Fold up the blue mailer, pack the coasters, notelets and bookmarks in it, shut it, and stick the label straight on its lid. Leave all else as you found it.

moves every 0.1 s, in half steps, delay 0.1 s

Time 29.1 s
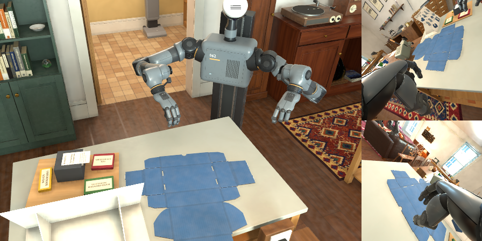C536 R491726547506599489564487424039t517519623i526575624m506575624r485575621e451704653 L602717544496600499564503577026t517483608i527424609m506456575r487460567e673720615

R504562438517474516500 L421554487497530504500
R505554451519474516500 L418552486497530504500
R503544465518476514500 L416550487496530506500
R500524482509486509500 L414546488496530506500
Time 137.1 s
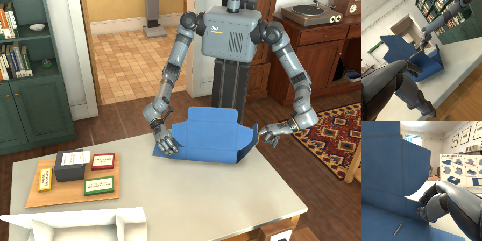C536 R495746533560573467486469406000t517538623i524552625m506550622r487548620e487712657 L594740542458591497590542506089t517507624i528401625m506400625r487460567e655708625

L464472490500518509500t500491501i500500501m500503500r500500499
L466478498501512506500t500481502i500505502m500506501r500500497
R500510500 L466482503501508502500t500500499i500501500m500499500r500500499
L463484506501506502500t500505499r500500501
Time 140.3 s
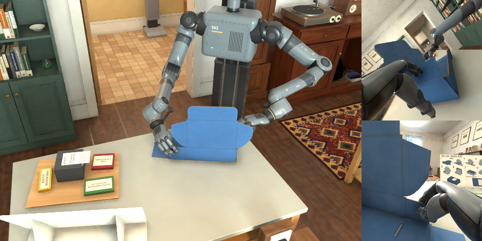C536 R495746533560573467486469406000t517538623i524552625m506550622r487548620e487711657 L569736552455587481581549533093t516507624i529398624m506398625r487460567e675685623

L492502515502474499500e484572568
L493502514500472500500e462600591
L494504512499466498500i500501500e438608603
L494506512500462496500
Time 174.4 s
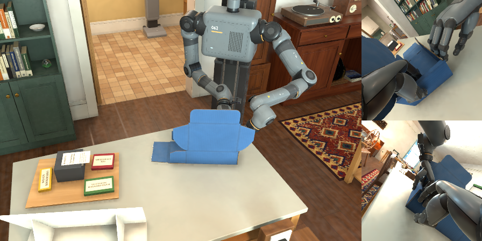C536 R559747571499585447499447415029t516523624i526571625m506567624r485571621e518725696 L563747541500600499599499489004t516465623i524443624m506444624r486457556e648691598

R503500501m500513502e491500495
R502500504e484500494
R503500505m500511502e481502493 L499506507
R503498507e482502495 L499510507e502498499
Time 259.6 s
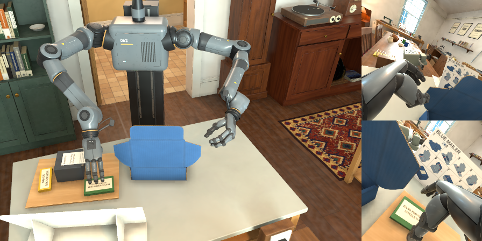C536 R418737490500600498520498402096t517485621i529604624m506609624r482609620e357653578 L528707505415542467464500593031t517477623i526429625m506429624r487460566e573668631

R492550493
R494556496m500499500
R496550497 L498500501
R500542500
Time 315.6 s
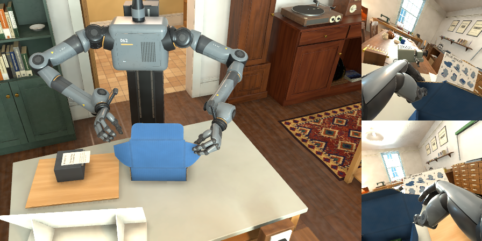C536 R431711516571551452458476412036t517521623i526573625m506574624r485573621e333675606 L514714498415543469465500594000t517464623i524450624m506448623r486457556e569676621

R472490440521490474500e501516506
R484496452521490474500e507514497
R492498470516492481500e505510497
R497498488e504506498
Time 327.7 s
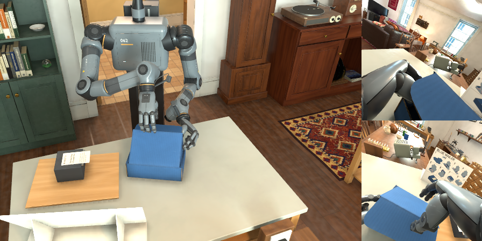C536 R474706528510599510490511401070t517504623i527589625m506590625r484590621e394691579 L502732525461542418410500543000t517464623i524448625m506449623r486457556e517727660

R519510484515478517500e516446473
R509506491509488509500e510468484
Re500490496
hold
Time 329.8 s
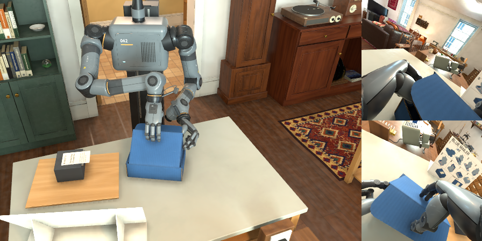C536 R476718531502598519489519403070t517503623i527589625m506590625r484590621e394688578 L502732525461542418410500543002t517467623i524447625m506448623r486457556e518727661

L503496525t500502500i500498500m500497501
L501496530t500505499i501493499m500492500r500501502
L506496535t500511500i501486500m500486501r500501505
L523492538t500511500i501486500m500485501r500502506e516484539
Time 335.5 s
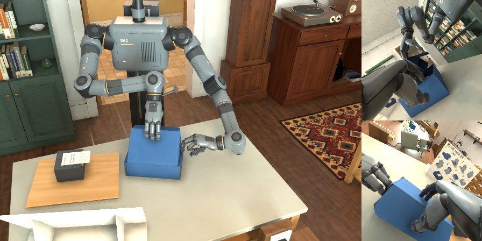C536 R474719534500600503490503401070t517504623i527590625m506590625r484590621e391690579 L507741527435576503575566495033t517477623i526427625m506427624r487460566e542701601

R495514504470498503500 Li500504500m500503500
R500516500469500504500
R501514497469500504500 Li500505499m500504500
R500514496468500502500 Li499506499m500505500
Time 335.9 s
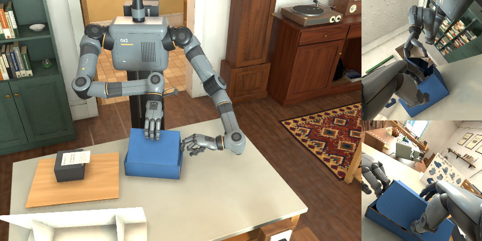C536 R474721533498598482490482402070t517504623i527590625m506590625r484590621e388691580 L507741527434575503575566495033t517477623i526427625m506427624r487460566e541701601

R499512494468500502500t500500501
R499512494467500505500e495496498 Li499507499m500505500
R499512494467500505500 Lm500505500
R500510491470500503500 Lm500506500
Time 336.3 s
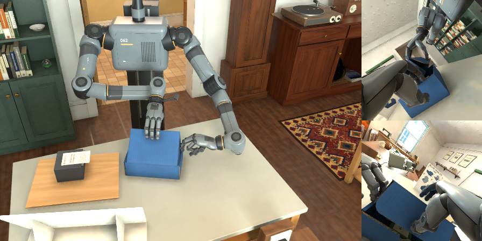C536 R474723532496591458491458410071t517503624i527590625m506590625r484590621e387691580 L507741527434575503575566495032t517477623i526428625m506428624r487460566e541701601

R499508494480500501500 Li499507499
R499506494
Rt500502500 Li499507499
Li499507499m500506500
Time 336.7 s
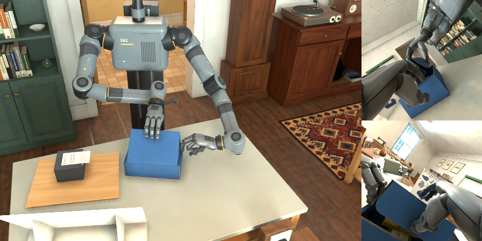C536 R474723532495587451491450414071t517503624i527590625m506590625r484590621e387692580 L507740527434575503575566495031t517477623i526429625m506429625r487460566e541701601

hold
Li499508498
hold
Rt499503501
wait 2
Rt500502500
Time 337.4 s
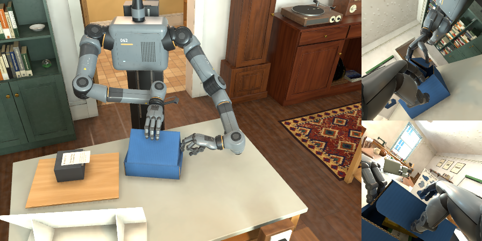C536 R474723532496587451491451414070t516504624i527590625m506590625r484590621e387692580 L507740527434575503575566495031t517477623i526430625m506430625r487460566e541701601

hold
hold
Li499508498
hold
hold
Rt500503500
hold
hold
hold
Rt500502500 Lm500505499
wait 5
Rt500503500
Li499507499
hold
hold
hold
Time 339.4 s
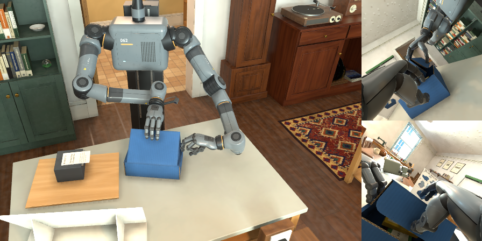C536 R474724531495587451491451414070t517504623i527590625m506590625r484590621e387692580 L507740527434575503575566495030t517477623i526430625m506430625r487460566e541701601

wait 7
R500512500484498503500t500502501i500496500m500495500r501494500
R502520504469498504500t500501501i499491500m500489500r501489500
R503524505468500502500t500501500i499490500m500488500r501488500
R503524505472500502500t500499500i499490500m500488500r501489500e512504503
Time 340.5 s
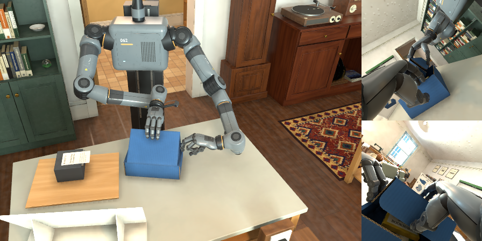C536 R474726533494576435493434425059t517505624i527581625m506580625r485579621e389693581 L507740527434575503575566495030t517477623i526430625m506430625r487460566e541701601

R500524504478500504500t500498500i500496500m500495500r500495500
R500524504481500502500i499494500m500501500r500501500
R500524504487500500500t500506500i500498499m500500499r500499500
R502522504491498500500t500509500i500497499m500498499
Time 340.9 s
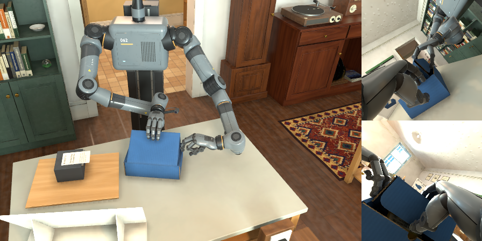C536 R474730534493567426493426433058t517503624i526577625m506578625r485577621e391695582 L507740527434575503575566495030t517477623i526430625m506430625r487460566e541701601

R502518504503500501500r500499500
R503516505513500500500i500496500m500496500r500499500 Lm500505499
R502512504513500498500t501505500i500494500m500495500r500498500 Li499508498
R502506499506500499500t501504500
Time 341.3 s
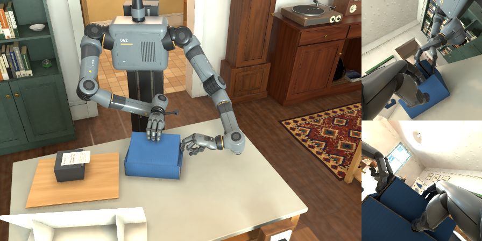C536 R474732535494570429493429430052t516508624i526576625m506577625r485576621e391696583 L507740527434575503575566495030t517477623i526430625m506430625r487460566e541701601

hold
hold
R506502499515500499500t501503500i500497499m500498499
R509500500530500497500t500501500i500499500m500499500
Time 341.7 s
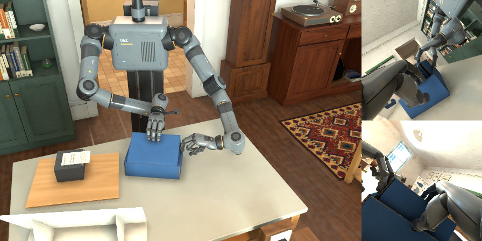C536 R474732535493574433493432427050t516509624i526575625m506575625r485575621e390696583 L507740527434575503575566495030t517477623i526430625m506430624r487460566e541701601

R512500501533500495500t500499500i500501500m500501500r500501500e496496495
R514500502534498497500t501498500i500501500m500501500r500502500 Lm500504500
R514502502534498497500t501497500i500502500m500502500r500503500
R511504504536500496500t500498500m500501500r500503500
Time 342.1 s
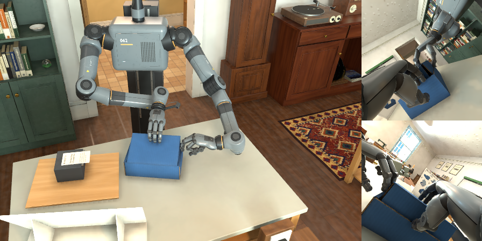C536 R476732537496590456492456411056t516506624i526578625m506579625r485577621e390696582 L507740527434575503575566495030t517477623i526430625m506430624r487460566e541701601

R507506505536500496500t499500500i500501500
R505508506534500497500t500502500
R503512505532500498500t500504500e498500501
R502516504530500497500m500496499
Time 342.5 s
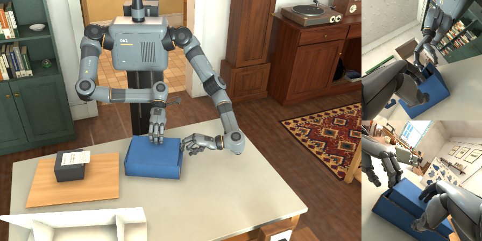C536 R477734539498597477491477403056t516508624i526579625m506582625r485578621e390697583 L507740527434575503575566495030t517477623i526430625m506430625r487460566e541701601

R500520500525500497500t500502500 Li499508499
R500522500520500499500m500495499
R502522499511500499500
R501522497m500496500
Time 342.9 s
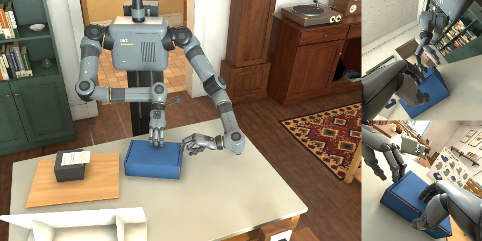C536 R477738540499600491491491401053t516510624i526579625m506578624r485578621e390698584 L507740527434575503575566495031t517477623i526430625m506429625r487460566e541701601

R501516497
Li499508498
Rm500499501
hold
Rm500500501
Lm500504499
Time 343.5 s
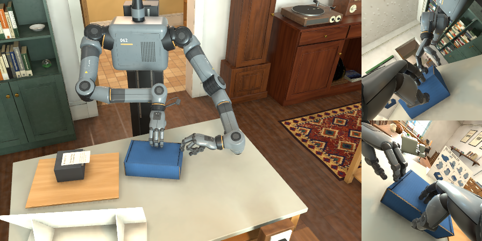C536 R477738540500599489491489401052t516510624i526579625m506578624r485578621e390698584 L507740527434575503575566495030t517477623i526430625m506430625r487460566e541701601

R499512498 L501520502t500503500i500504498m500501499
R501502497 L499510503m500500499
R499488498 L499496503i500504498
R495470498i500499500m500501501 L505476502i500503499m500499500
R489452501i500503500m500504500r500503500 L511454499i500501500m500498501
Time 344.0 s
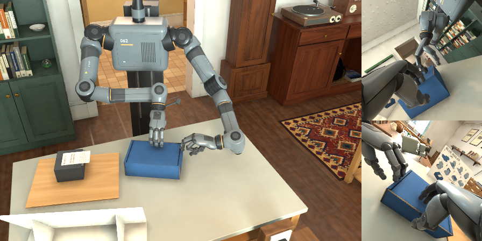C536 R477735540499600491491491401052t516510624i526579625m506578625r485578621e389698584 L507738527436576504576565496032t517480623i525433623m506430624r487460566e543701603

R484442503i500504500m500505500r500505500e488480488 L515444499i500496501m500497501e513490505
R476442500t501501500 L511444499i500495501
R456440488 L471460494500496500500i500495501
R432440475 L429476490499492503500
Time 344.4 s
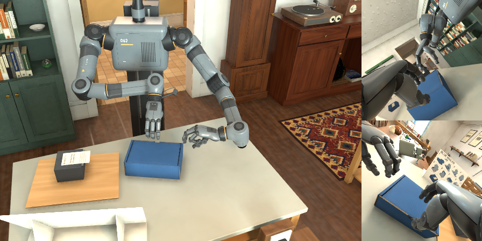C536 R469720539500600491491491401056t517510624i527583625m506583625r484583621e384694582 L505727526436577503577564497036t517480623i526427624m506427625r487460566e546700605

R418442473 L409488490499492503500
R412446473500498500500e427478506 L404492490501492502500
R411450476497490499500e414474515 L404496488499494503500
R410454479496482500500 L404498490499494503500
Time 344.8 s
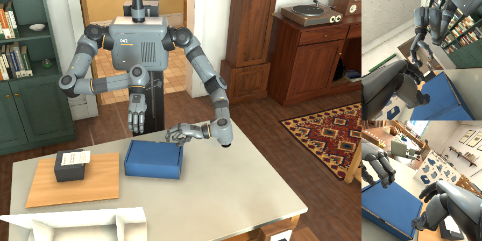C536 R452710533501600490494490401056t517510624i527583625m506583625r484583621e368689583 L486725524435576500576565500036t517480623i526427624m506427625r487460566e542705606

R407456482493476499500 L404498490499494503500
R405456486490472498500 L404500490499494503500
R403458491489470496500 L404498488e459518489
R402462494491470495500 L404498490500496500500e456516486
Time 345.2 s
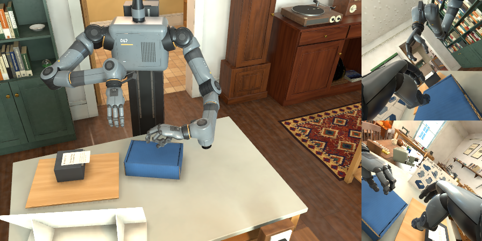C536 R431700530505599484515484402056t517510624i527583625m506583625r484583621e345684596 L465725522434575497575566503036t517480623i526427624m506427625r487460566e534709604

R401466496492470497500 L404498490500494500500
R401468501492470497500e413438601 L404498490499494503500
R399472506491468495500 L404498490499494503500
R399474511489468496500 L407500491498494501500
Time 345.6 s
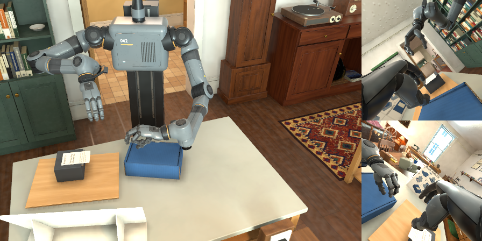C536 R407693530514597479540475412056t517510624i527583625m506583625r484583621e325671618 L441724519433574495574567506036t517480623i526427624m506427625r487460566e524710600

R409480514490470498500 L414502492498494501500
R420486518492472497500 L423500492498494501500
R429490518494474496500e491424575 L432502493501494502500
R434492520494476496500e494510556 L435504493501492502500e480500494
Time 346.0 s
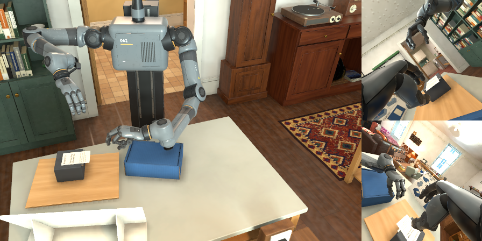C536 R391690534520595477555469422056t517510624i527583625m506583625r484583621e320651639 L426724518433574492573567509036t517480623i526427624m506427625r487460566e515711597

R433496521495476498500 L435506493499490503500e462506498
R423500528495474498500 L452504496e461508503
R416504538492472497500 L478502500
R414506548494478496500
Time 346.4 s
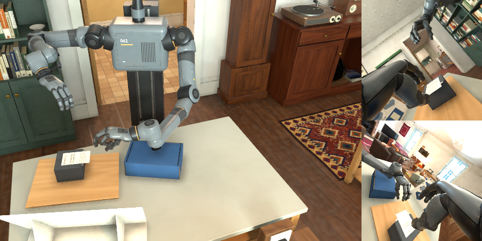C536 R375689540527593475568463437056t517510624i527583625m506583625r484583621e320668649 L415725517433573489572568512036t517480623i526427624m506427625r487460566e509711596

R412508553
R410510554
R407510551e515530541
R403504544e510514531
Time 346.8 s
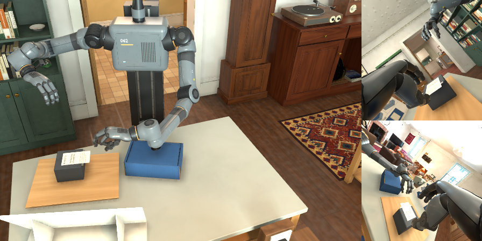C536 R356690551529592474570461440056t517510624i527583625m506583625r484583621e324679660 L416724517433573489572568512036t517480623i526427624m506427625r487460566e509711596

R403496538
R428496526
R469500510
R494502501
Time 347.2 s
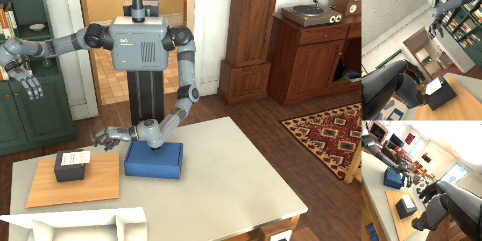C536 R341689557529592475570462440056t517510624i527583625m506583625r484583621e325681663 L416725517433573489572568512036t517480623i526427624m506427625r487460566e509711596

hold
hold
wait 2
R501500502
R501500502
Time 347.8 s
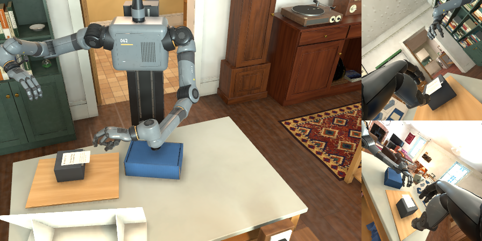C536 R341689557529593475571462440056t517510624i527583625m506583625r484583621e325681662 L416725517433573489572568512036t517480623i526427624m506427625r487460566e509711596

hold
hold
L487522495500498500500
L473544491
L466550490
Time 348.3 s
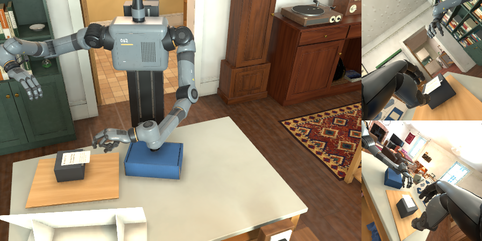C536 R341689557529593475571462440056t517510624i527583625m506583625r484583621e325681662 L413729516433573489572568512036t517480623i526427624m506427625r487460566e505711596

L464544489
L467530491
L471518496
L473516495
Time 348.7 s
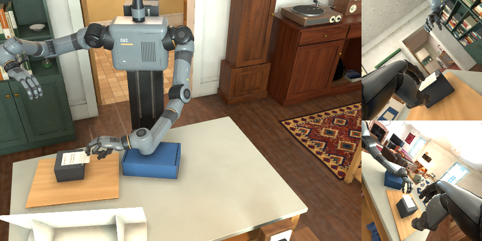C536 R341689557529593475571462440056t517510624i527583625m506583625r484583621e325681662 L405735514432573488572569512036t517480623i526427624m506427625r487460566e497709594

L471516494
R496504495 L467518496
L468516498
L475516499
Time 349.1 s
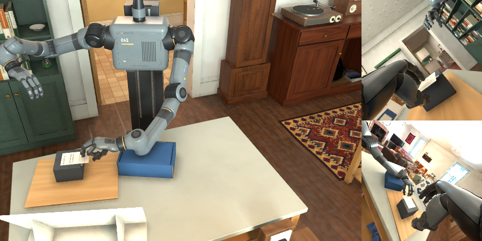C536 R342689558529593475571462440056t517510624i527583625m506583625r484583621e325681662 L400735513432573487572569512036t517480623i526427624m506427625r487460566e492706592

hold
hold
R495504494
L496512500504502498500
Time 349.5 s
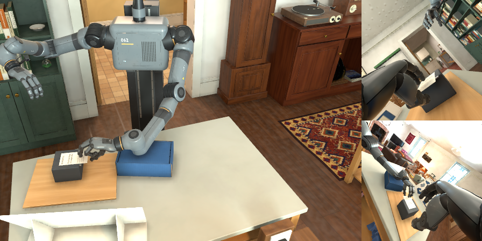C536 R341689558529593475571462440056t517510624i527583625m506583625r484583621e325681663 L399735513432573487572569512036t517480623i526427624m506427625r487460566e491706592

R496504491 L495506498505502491500
L496500495504500485500
R501504488 L495498489504500489500
L491496491
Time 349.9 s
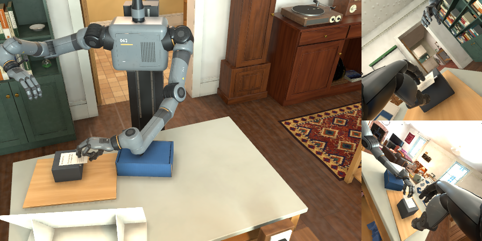C536 R340690557529593475570462440056t517510624i527583625m506583625r484583621e325681663 L397736512438578490577563512036t517480623i526427624m506427625r487460566e492705590

R505496502501498502500
L501498502
R502502499500500500500
R501502497
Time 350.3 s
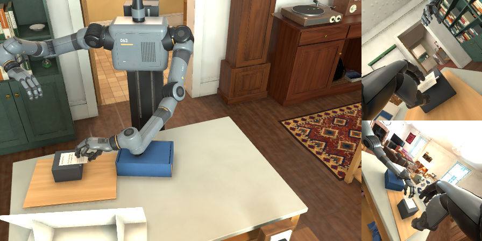C536 R341689557528593476571463440056t517510624i527583625m506583625r484583621e324681662 L397736512438578490577563512036t517480623i526427624m506427625r487460566e491703589

R500500500 L498500501
R499500503
R497500504 L496498502t500495500i500504500m500505500
L493500499
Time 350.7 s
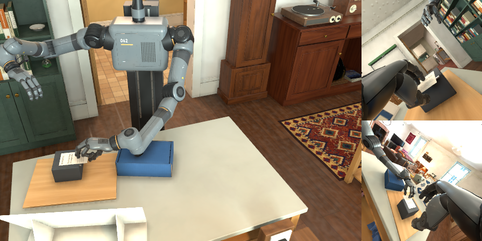C536 R341689557528593476571463440056t517510624i527583625m506583625r484583621e325681662 L397735512438578490577563513035t517479623i526427624m506428625r487460566e491703589

L492500497t500495500i500504500m500505500
L495500498t500496500i500504500m500505500
L497500499t500497500i500504500m500505500
Lt500497500i500504500m500505500
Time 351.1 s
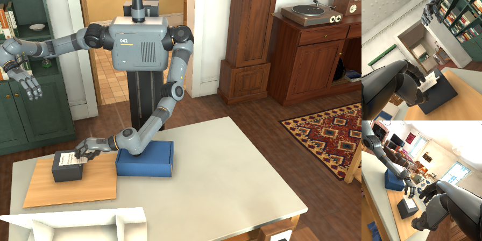C536 R341689557529593476571463440056t517510624i527583625m506583625r484583621e325681662 L396735512438578490577563513022t517473623i525433624m506436625r487460566e490702589

Lt500497500i500504500m500505500
L503500501t500497500i500504500m500505500
L505500502t500496500i500504500m500505500
Lt500496500i500504500m500505500
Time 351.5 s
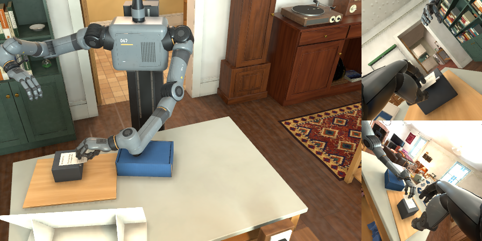C536 R341689557529593476571463440056t517510624i527583625m506583625r484583621e325681662 L396735512438578490577563513014t517470623i525438624m506441625r487460566e490703589

L504500500t500496500i500504500m500505500
Lt500496500i500504500m500501499
L504502500t500501500i500505500
Li500505500
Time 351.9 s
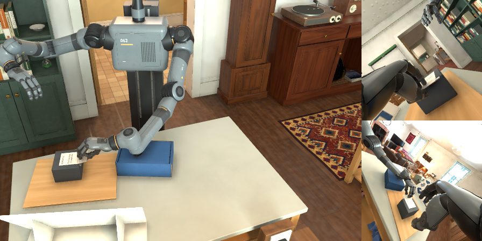C536 R341689557529593476571463440056t517510624i527583625m506583625r484583621e325681662 L397735512438578490577563513008t517467624i524442625m506441625r487460566e491703589

Li500503500
Lt500494499i500501499m500503499
Lt501490498i500501499m500503499r500500498
Lr500500497
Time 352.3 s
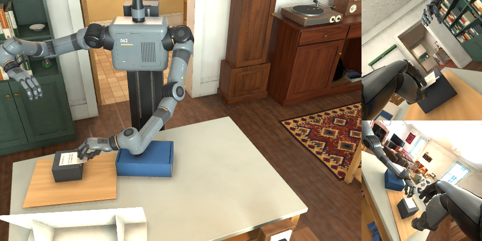C536 R341689557528593476571463440056t517510624i527583625m506583625r484583621e325681662 L397735512438578490577563513006t517465623i524443625m506441625r487460565e491703589

L500502500t501494499i500503499m500504499
Lr500500497
Lt500497499m500505498
L500502500r500499498
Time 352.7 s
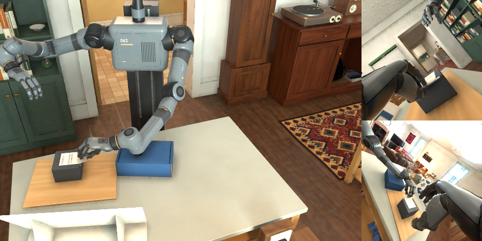C536 R341689557529593476571463440056t517510624i527583625m506583625r484583621e325681662 L397735512438578490577563512004t517463623i524443625m506442625r487460562e491703589

L498498501r500499498
L498494501t500497499i500504499
L500490500t501496499i500505498m500505498r500499498
L504490500t501495499r500499498
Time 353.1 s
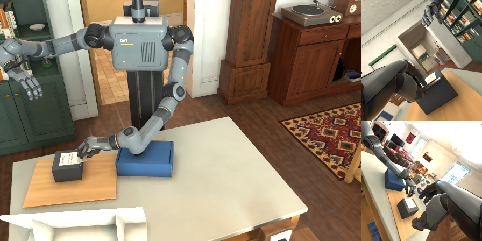C536 R341689557529593476571463440056t517510624i527583625m506583625r484583621e325681662 L397734512438578490577563513000t517461622i524445624m506445624r487458560e492703589

L510490502t501494499i500504499r500499498
L514492502t501494498r500500498
L516492501i500504499m500503499r500500498
L514488502t500495498
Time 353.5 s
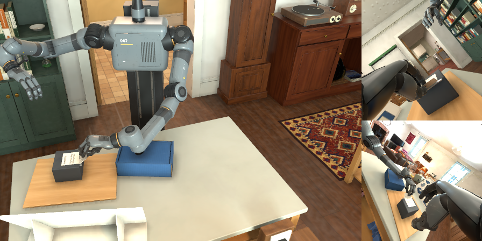C536 R341689557529593476571463440056t517510624i527583625m506583625r484583621e325681662 L399732512438578490577563513000t517460622i524446624m506446623r487458558e495704589

L514484502m500503499
L512478503
L511472504
L510466502498500505500
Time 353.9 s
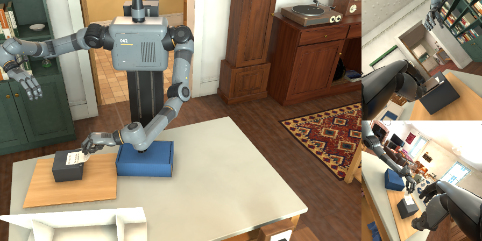C536 R341689557529593476571463440056t517510624i527583625m506583625r484583621e325681662 L402727513438578490577563513000t517460622i524446624m506447623r486458557e499705589

L510456502497500517500
L509450500496500524500
L507448501496500524500
L505446502496500524500e489514514
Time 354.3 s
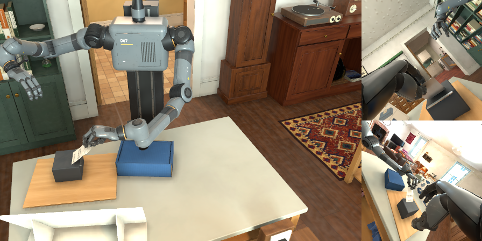C536 R341689557529593476571463440056t517510624i527583625m506583625r484583621e325681662 L404715513426566488565575511000t517460622i524446624m506447623r486458557e500707591

L505446502496500524500
L503458501497500517500
L502482499499500507500
hold
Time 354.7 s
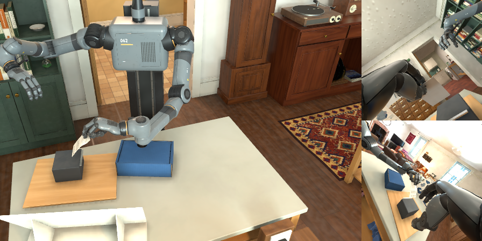C536 R341689557529593476571463440056t517510624i527583625m506583625r484583621e325681662 L404707513419558487557582509000t517460622i524446624m506447623r486458557e498709593

hold
hold
L504498505500484500500e521516516
L510498506500470500500e544530532
